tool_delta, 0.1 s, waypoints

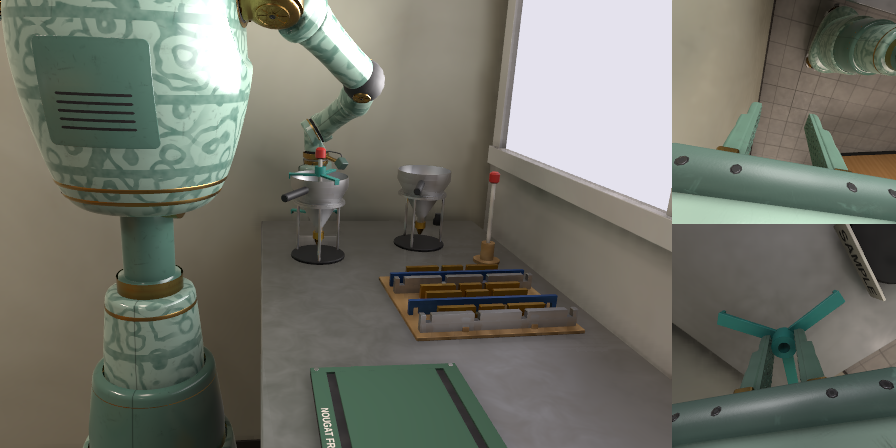R -42 399 1523, 1 100 0, -38 1 -92, 24. L -530 36 1457, 0 100 0, 12 0 -99, 50. Base. Camera 473, 1 28 96, 100 -3 0

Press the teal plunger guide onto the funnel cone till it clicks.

R507497450499500508490 L500500500501501500500 B500500500
